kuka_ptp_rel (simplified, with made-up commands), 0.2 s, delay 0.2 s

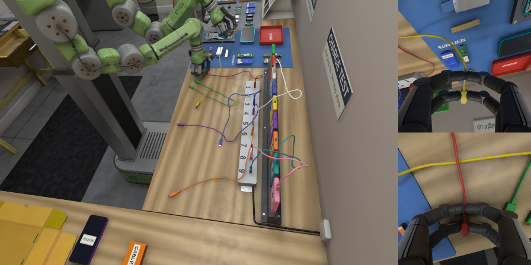R joints -40 3 55 41 137 121 -73, 455 109 -2, 3 0 -100, -33 -94 -1, 0, tips 18 -7 132, 18 7 132, -18 13 130, -18 -14 130. L joints 10 5 25 102 147 122 24, 599 250 137, 56 -5 -82, 28 95 13, 0, tips 18 6 130, 18 -5 131, -18 -13 129, -18 11 130. Torso joints 676. Base. Camera 708 -840 756, -21 59 -78, 98 17 -14

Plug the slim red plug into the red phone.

R: PTP_REL {A1 -0.01, A2 -0.08, A3 0.06, A4 0.05, A5 -0.03, A6 0.03, A7 0.00}
R: SET_thumb({thumb_x -0.3, thumb_y 5.8, thumb_z -5.5})
R: SET_index({index_x 0.0, index_y -7.5, index_z -9.0})
R: SET_middle({middle_x 0.0, middle_y -8.3, middle_z -8.8})
R: SET_ring({ring_x 0.0, ring_y 7.9, ring_z -9.4})
L: PTP_REL {A1 0.00, A2 -0.04, A3 0.03, A4 0.06, A5 -0.03, A6 0.04, A7 -0.02}
